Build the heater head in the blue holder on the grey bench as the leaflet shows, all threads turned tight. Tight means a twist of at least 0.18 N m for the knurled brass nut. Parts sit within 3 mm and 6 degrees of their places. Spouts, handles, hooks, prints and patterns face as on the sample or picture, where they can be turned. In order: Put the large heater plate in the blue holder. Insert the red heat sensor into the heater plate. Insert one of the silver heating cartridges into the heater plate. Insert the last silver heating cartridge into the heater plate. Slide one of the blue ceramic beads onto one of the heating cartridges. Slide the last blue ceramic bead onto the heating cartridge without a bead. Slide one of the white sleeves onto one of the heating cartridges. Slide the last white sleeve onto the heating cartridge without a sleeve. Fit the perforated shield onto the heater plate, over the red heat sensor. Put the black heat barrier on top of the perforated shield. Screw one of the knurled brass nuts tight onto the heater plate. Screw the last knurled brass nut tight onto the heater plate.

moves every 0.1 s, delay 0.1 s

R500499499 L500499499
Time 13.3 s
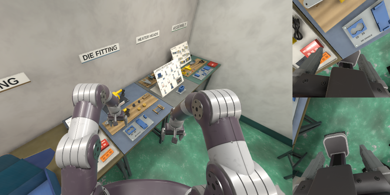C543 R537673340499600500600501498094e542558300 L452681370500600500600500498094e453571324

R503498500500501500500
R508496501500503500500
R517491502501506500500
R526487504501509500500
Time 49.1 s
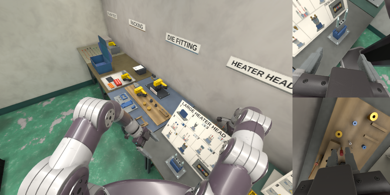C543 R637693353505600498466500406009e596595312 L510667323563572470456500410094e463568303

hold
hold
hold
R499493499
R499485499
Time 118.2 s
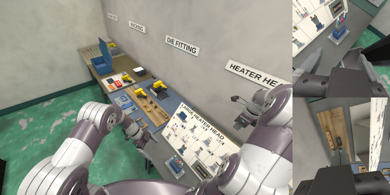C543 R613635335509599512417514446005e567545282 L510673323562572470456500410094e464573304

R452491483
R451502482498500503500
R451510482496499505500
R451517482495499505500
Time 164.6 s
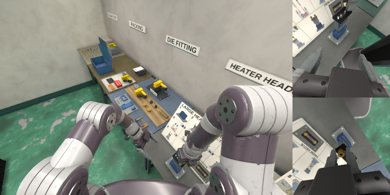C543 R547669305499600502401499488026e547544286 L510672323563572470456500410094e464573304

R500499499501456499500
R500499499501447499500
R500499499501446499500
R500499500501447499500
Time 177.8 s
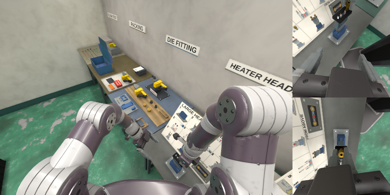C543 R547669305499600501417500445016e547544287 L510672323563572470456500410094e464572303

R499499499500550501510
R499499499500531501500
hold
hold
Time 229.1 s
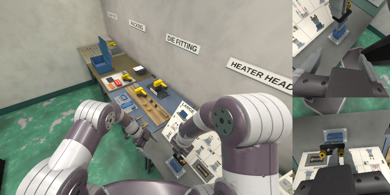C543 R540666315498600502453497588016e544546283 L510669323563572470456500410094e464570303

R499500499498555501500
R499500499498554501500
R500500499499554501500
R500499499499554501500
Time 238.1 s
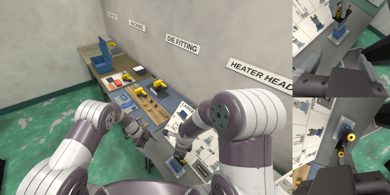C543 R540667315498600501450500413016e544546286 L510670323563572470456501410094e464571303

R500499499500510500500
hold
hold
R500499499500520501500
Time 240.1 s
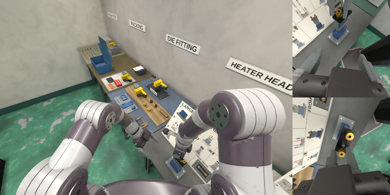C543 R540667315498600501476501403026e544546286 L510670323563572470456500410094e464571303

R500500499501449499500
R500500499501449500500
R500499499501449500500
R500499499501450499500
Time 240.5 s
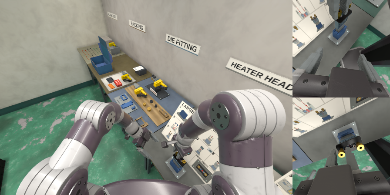C543 R540667315497600501544502410026e544546286 L510670323563572470456500410094e464571303

R499499499501450499500
R499499499501449499500
R500499499501449500500
R500499499501449500500
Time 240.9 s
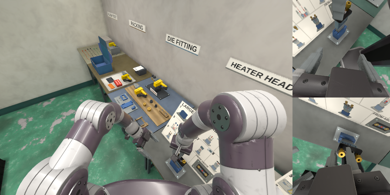C543 R540667315498600501597503476026e544546285 L510670323563572470456500410094e464571303

R500500499501448499500
R500500499501449499500
R500499499501449499500
R500499499501449499500
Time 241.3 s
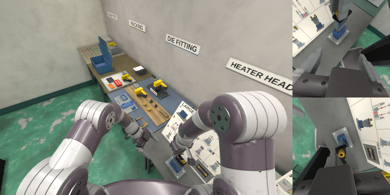C543 R540667315498600501585501552026e544547284 L510670323563572470456500410094e464571303

R500499499501449499500
R500499499501449500500
R500499499501449500500
R500500499502450499500
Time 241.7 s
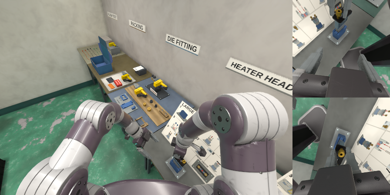C543 R540667315497600501524500597026e544547284 L510670323563572470456500410094e464571303

R499500499502453499500
R499499499501470499500
R500499499500490500500
hold
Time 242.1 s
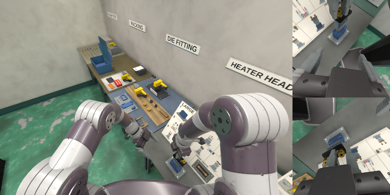C543 R540667315498600502478498598026e544547284 L510670323563572470456500410094e464571303

R500499499500500500474
hold
hold
hold
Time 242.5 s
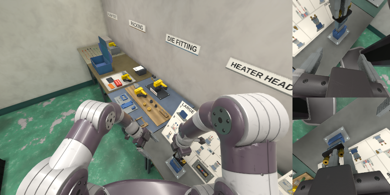C543 R540667315498600502478498597016e544547284 L510670323563572470456500410094e464571303

R500500499500504500500
R500500499500522500500
R500500499499540500500
R500500499499548501500
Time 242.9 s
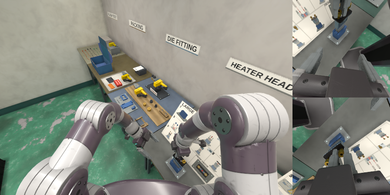C543 R540667315498600502510499599016e544547284 L510670323563572470456500410094e464571303

R500499499499550501500
R500499499499550501500
R499500499499549501500
R499499499498550501500
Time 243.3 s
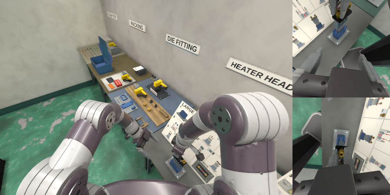C543 R540667315498600502576500565016e544546284 L510670323563572470456500410094e464571303

R499499499498550501500
R500499499499550501500
R500499499499549501500
R499499498499549501500
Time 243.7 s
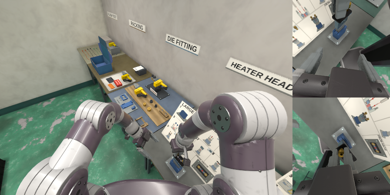C543 R540667315498600501600502494016e544546285 L510670323563572470456500410094e464571303

R499499498499550501500
R499499499499551501500
R500499499499551501500
R500499499500550501500
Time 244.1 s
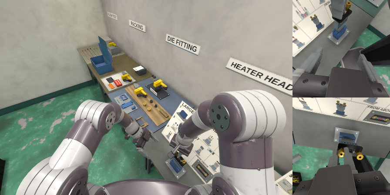C543 R540667315498600501569502427017e544546285 L510670323563572470456500410094e464571303

R500500499500551501500
R500500499499550501500
R500500499499551501500
R500500499499551500500
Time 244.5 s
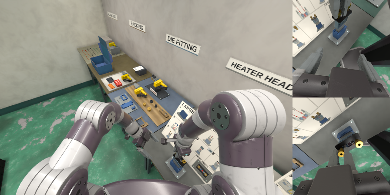C543 R540667315497600501499501400016e544546286 L510670323563572470456500410094e464571303

R500499499499548500500
R500499499500529501500
R500499499500510500500
hold
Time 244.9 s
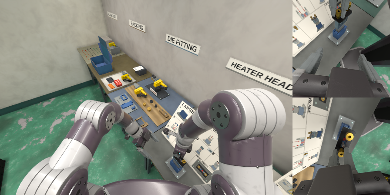C543 R540667315498600501455500411016e544546286 L510670323563572470456500410094e464571303

hold
R500499499500522501500
R500499499499545501500
R500499498499553501500
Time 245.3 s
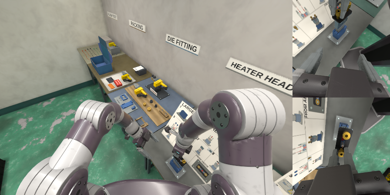C543 R540667315497600501429499430017e544546286 L510670323563572470456500410094e464571303

R500500498499550500500
R499500499499530500500
R499499499500511500500
R499499499500503500500
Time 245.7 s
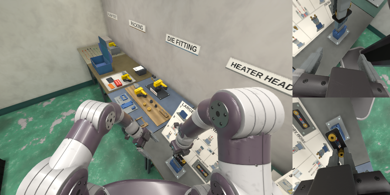C543 R540667315498600502405499470016e544546286 L510670323563572470456500410094e464571303

hold
R500499499500500501510
R500499499500500501508
R499499499500501500500
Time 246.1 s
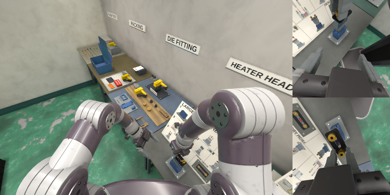C543 R540667315497600502405498470026e544546286 L510670323563572470456500410094e464571303

R500494499
R500486499500500500516
R500477499
R500470499500500500540
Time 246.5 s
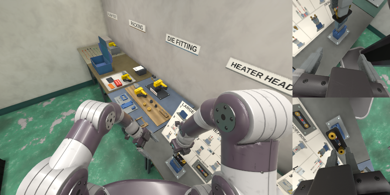C543 R540661315498600502404498471042e545543280 L510670323563572470456500410094e464571303

R501464499500500500539
R501463499500500499530
R500470499
R500482499499500500500
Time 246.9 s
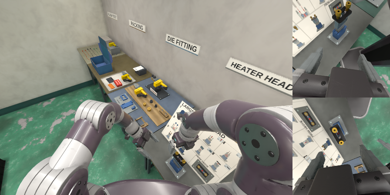C543 R540647315498600502404499471094e546538266 L510670323563572470456500410094e464571304

R500491500
hold
hold
hold
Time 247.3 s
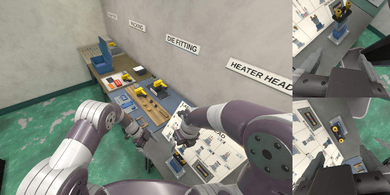C543 R540644315498600501404498470094e546538265 L510670323563572470456500410094e464571303

hold
hold
hold
hold
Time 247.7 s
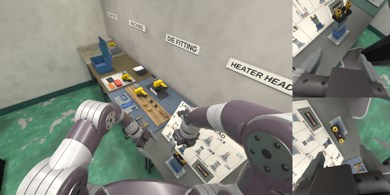C543 R540645315498600501404498470094e546538265 L510670323563572470456500410094e464571303

hold
hold
hold
hold
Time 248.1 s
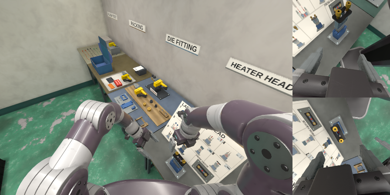C543 R540645315498600501404498470094e546538265 L510670323563572470456500410094e464571303

done
